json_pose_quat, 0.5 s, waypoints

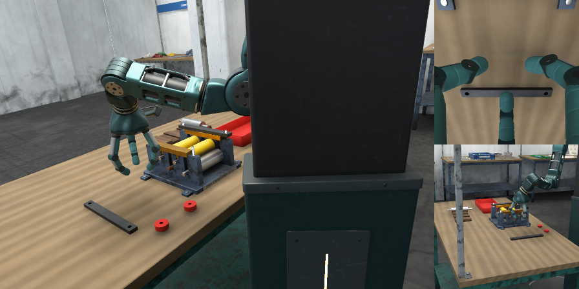R 135 401 99, -1 0 -100, -90 -43 1, 49, tips 0 -33 152, 28 16 152, -28 16 152. Base. Camera -551 96 411, 92 13 -36, 10 -99 -9
{"arm": {"position": [0.135, 0.401, 0.099], "rotation": [0.002, 0.846, -0.534, -0.003], "gripper": 0.049, "thumb": [0.000, -0.033, 0.152], "index": [0.028, 0.016, 0.152], "middle": [-0.028, 0.016, 0.152]}, "base": [0.000, 0.000, 0.000]}

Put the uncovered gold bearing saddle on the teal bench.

{"arm": {"position": [0.221, 0.342, 0.134], "rotation": [0.001, 0.848, -0.530, 0.001], "index": [0.029, 0.016, 0.152]}}
